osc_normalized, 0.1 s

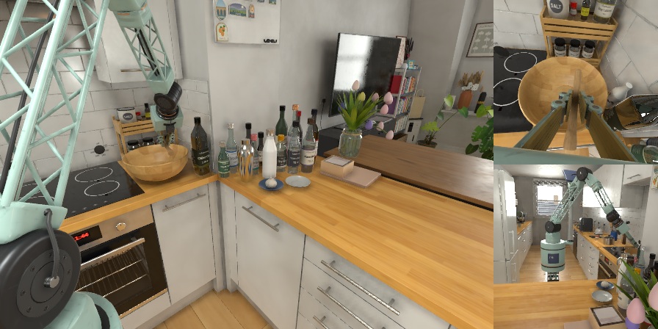R 561 727 1126, 13 67 -73, 98 -17 2, 16. Camera 138 -418 1493, 58 71 -40, 77 -64 -1

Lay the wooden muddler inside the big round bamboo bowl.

[-0.019, 0.068, -0.019, 0.000, 0.000, 0.000, 1.00]
